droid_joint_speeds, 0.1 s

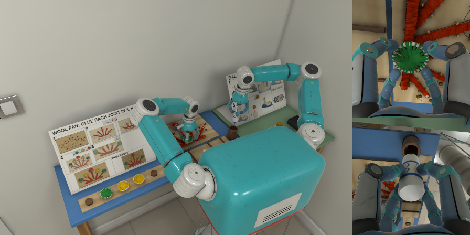R joints 109 62 -81 114 113 -87 -72, 400 -173 983, 0 0 -100, -83 56 0, 27, tips 0 -20 122, 20 0 123, 0 20 123, -20 0 123. L joints 109 39 -100 99 -72 67 132, 443 80 855, -1 0 -100, 54 84 -1, 50, tips 0 31 123, 33 0 124, 0 -33 123, -31 0 123. Torso joints 338. Base. Camera -418 555 1834, 69 -32 -65, -41 -91 2

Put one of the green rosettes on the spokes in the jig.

[0.00, 0.00, 0.00, 0.00, 0.00, 0.00, 0.00, 0.91, 0.000, 0.000, 0.000, 0.000, 0.000, 0.000, 0.000, 0.000, 0.000, 0.000, 0.000, 0.000, -0.04, -0.83, 0.16, -1.25, 0.21, 0.29, -0.37, 0.72, 0.000, 0.000, 0.000, 0.000, 0.000, 0.000, 0.000, 0.000, 0.000, 0.000, 0.000, 0.000, 0.000, 0.000, 0.000, 0.00]
